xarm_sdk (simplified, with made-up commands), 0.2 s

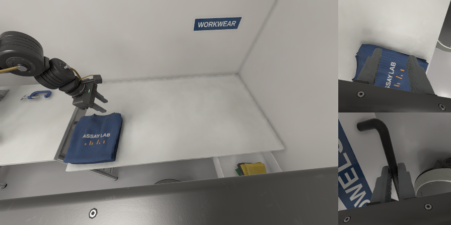R 22 -542 652, 57 1 -82, -82 -1 -57, 12. L 493 260 1132, 14 -26 -96, -99 -1 -14, 41. Base. Head -5 55. Camera 122 -7 1574, 57 -5 -82, -9 -100 0
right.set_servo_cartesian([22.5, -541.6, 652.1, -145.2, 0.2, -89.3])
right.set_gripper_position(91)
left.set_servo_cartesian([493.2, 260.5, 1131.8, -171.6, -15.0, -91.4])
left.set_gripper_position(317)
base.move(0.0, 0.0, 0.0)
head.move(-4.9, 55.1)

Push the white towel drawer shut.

right.set_servo_cartesian([28.5, -542.2, 653.0, -145.1, 0.3, -89.6])
right.set_gripper_position(0)
left.set_servo_cartesian([493.5, 260.5, 1131.6, -171.6, -15.0, -91.4])
head.move(-4.8, 55.0)
